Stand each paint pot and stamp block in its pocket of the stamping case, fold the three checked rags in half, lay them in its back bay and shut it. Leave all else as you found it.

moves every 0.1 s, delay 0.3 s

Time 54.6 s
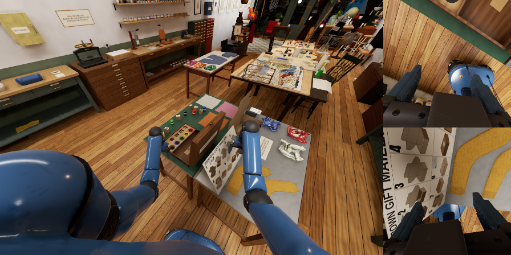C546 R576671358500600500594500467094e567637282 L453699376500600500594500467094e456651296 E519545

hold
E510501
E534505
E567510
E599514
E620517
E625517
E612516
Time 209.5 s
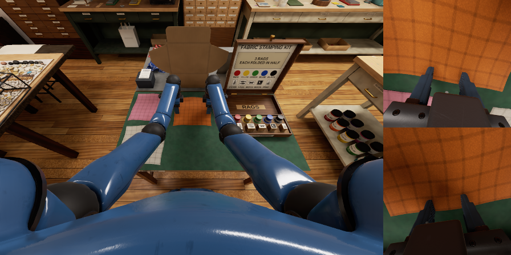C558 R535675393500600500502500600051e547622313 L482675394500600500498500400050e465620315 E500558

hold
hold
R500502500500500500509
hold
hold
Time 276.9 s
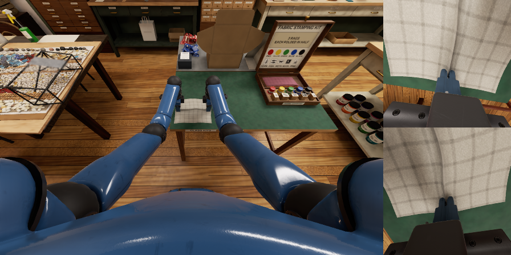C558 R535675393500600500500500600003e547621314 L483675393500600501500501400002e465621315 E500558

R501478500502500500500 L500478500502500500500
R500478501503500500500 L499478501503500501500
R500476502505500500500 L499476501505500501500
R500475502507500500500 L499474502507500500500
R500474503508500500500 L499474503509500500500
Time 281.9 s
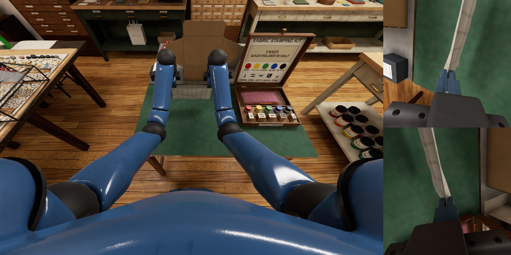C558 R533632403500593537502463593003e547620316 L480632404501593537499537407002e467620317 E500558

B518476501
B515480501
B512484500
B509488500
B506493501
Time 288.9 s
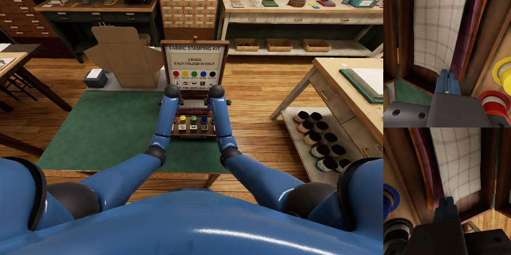C558 R536666388500593537502463593003e549640293 L483666389501593537499537407002e463640294 E500558

hold
hold
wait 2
L499499499
hold
hold
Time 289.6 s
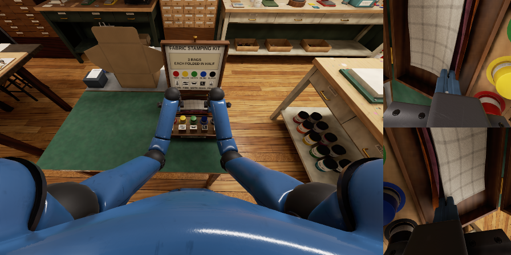C558 R536667387500593537502463593003e549641291 L483667387501593537499537407002e463640293 E500558

hold
R501499500500499500515 L499500500500500500515
hold
R500500500 L500499500
hold
hold
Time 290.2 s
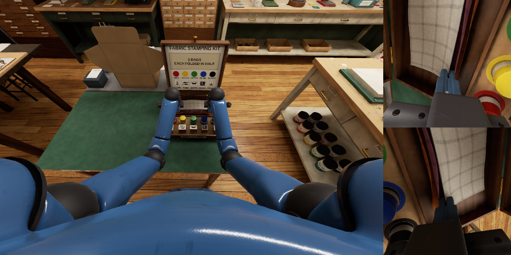C558 R536667387500593537501463593003e549641291 L483667387501593537499537407002e463640293 E500558

hold
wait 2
R500497499 L500498499
R500494498 L500495498
R500491496500501500500 L500492496
R500488496500501500504 L500489496500500501504
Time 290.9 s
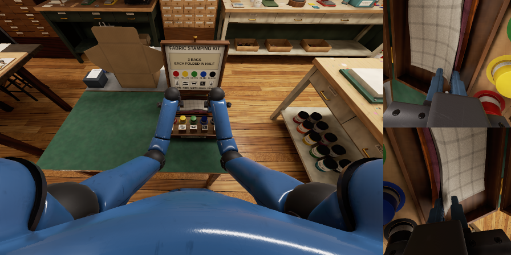C558 R536667387500593537501463593018e549641291 L483667387501593537499537407017e463640293 E500558

R500484497 L500484497
R500479499500500500507 L501479500501500500506
R503478501 L501476503501499499500
R506480501 L503474505501497497508
R512486498 L506474507503493494500
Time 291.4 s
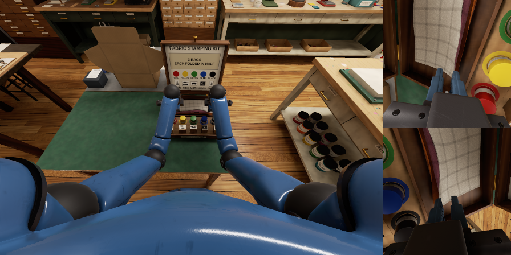C558 R536659385500593537502463593025e549640293 L483659386500593538499538407017e464640294 E500558

R517493494500500499505 L508474508504489491500
R520496492 L510474508505488490500
R522496492500500500500 L510474509505488490504
R521496493 L510474509505488489500
R522497493500500500505 L509474509505487489500
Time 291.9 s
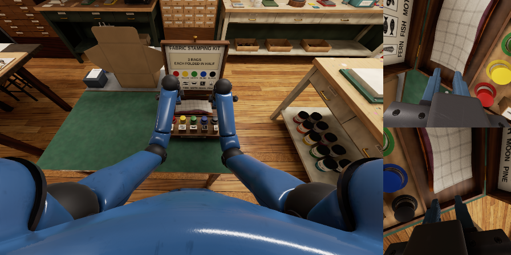C558 R543653383501593538501462593030e551640294 L486645390506590544517542411025e465636299 E500558

R521497492 L509474509505487489500
R521496492500500500503 L510474510505487490503
R522496492 L510474509506488490500
R522497492 L509473509506488489500
R521497493 L509474509505488489500
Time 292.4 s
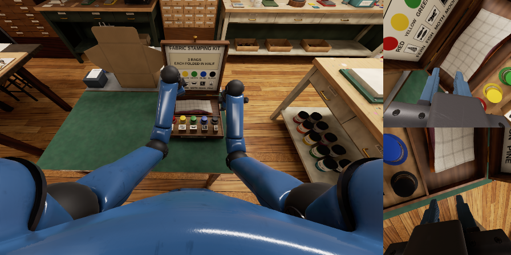C558 R555651379500593538501462593038e557642291 L492631395511584554547543423032e467632304 E500558

R521497493500500500506 L509473510505487489505
R521497492 L509473511505487490500
R521498492500500500503 L509472512505488490500
R522500492 L510471515505488489500
R522501492500500500504 L511469518506488489505
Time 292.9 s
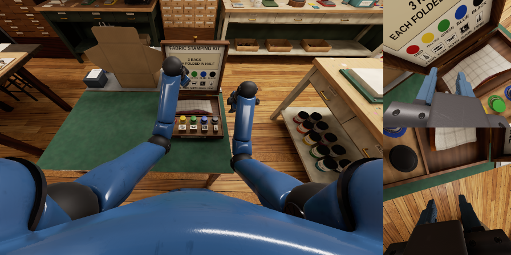C558 R566649375500593538501462593044e561643289 L497616400513575565572538441037e471627307 E500558

R522502492 L510467520506487490500
R521502492500500499503 L510467520505487490503
R522501491 L510467520505488489500
R522501491500500500504 L510468520505488489500
R522502492 L510468519506487490500
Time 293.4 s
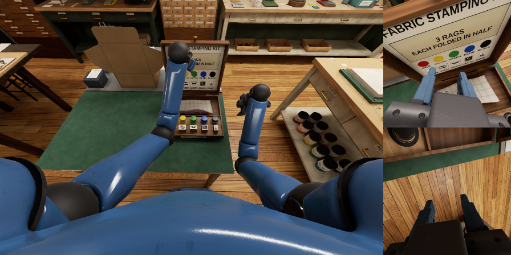C558 R578650370500593538501462593053e566644286 L502599410511566575590526464045e476618314 E500558

R521502492 L510467519506487490505
R522502491 L510467519505488489500
R521502492 L508469518505488490500
R516501494 L507476514504491492500
R510500496500500500503 L505484509503494495500
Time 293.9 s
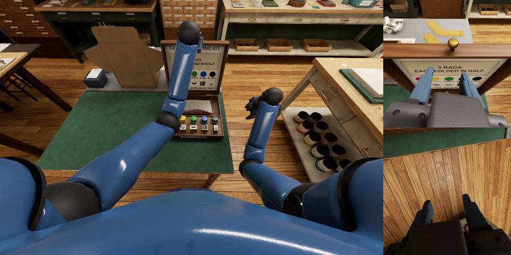C558 R590651366500593538501462593057e571645283 L508582421505557582599509488050e483604321 E500558

R505500497 L502492505502497498500
L500497501
hold
hold
hold
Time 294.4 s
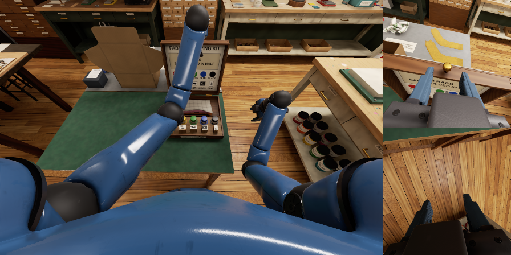C558 R595652364500593538501462593060e572645282 L511574426501553585600501499050e486597323 E500558

hold
R500499500
R500497500
R500495500e500496501 Le499499499
R500494500e500493500 L500500500e499498498
R500492500e499491499 Le499497498
R500491499e499490500 Le498497497
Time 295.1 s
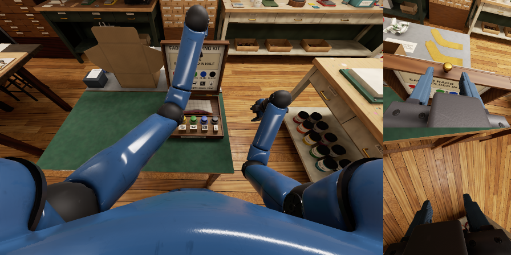C558 R595651364500593538501462593060e573645282 L510575426501553585600501499050e485597322 E500558

R500488500e500488500 Le498497497
R500487500e500487500 Le498496496
R500485500e500485500 Le498495496
R500484499e500484500 Le498495495
R500482499e500482500 Le497494495
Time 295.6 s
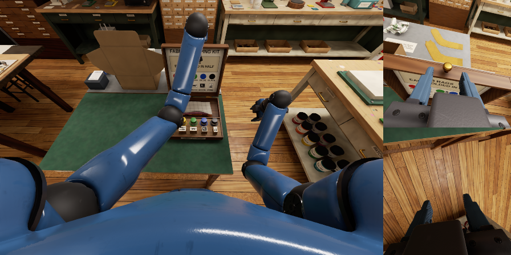C558 R595651364500593538501462593060e573644282 L510580426501553585600501499050e485601321 E500558

R500481500e499481500 L500500500e497493494
R499480500e500480500 Le497492494
R499479500e500480500 Le497492494
R500478500e500479501 Le497492494
R500478500e500479501 Le497491494
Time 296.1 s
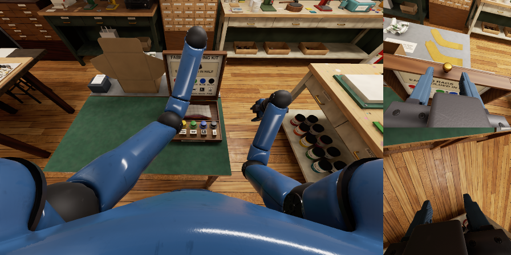C558 R595651364500593538501462593060e573644282 L510590426501553585600501499050e483607318 E500558

R500478499e500479501 Le497491494
R500477499e500479501 Le497491494
R500477500e500479502 Le497490494
R500478500e500479501 Le497490494
R500479500e500479501 Le497489494
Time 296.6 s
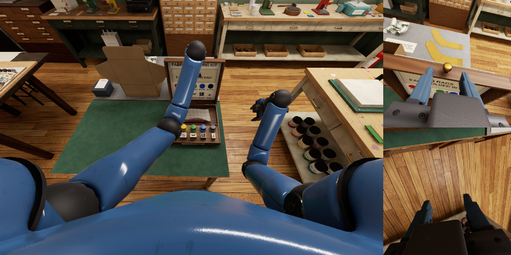C558 R595650364500593538501462593060e573644283 L510601426501553585600501499050e482613315 E500558

R500480500e500480500 Le497489494
R500480500e500480500 Le497489494
R500480499e500480500 Le497488494
R500481499e499480499 Le497488494
R500483500e499481498 Le497488494
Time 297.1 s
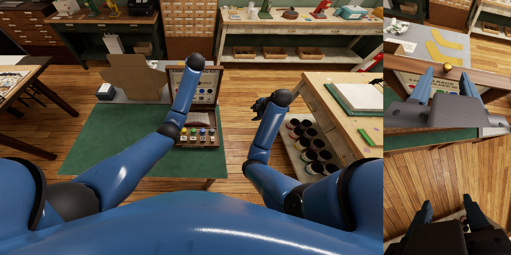C558 R595650364500593538501462593060e573644283 L510612426501553585600501499050e480618312 E500558

R500484500e499481498 Le497487495
R500485500e499482498 Le498488495
R500487499e499485499 Le498490496
R500488499e500488500 L500499500e499492497
R500490500e500491501 Le499494498
